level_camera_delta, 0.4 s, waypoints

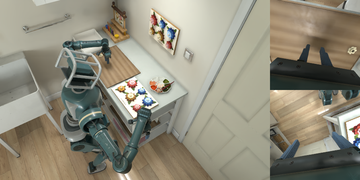R 75 1153 581, -1 100 1, -40 -1 92, 110. L -237 1247 1330, -1 100 -1, -48 0 88, 34. Base. Camera 1335, 2 78 62, 100 -2 0

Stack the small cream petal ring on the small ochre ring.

R500500500 L426509644501508500500 B500500500
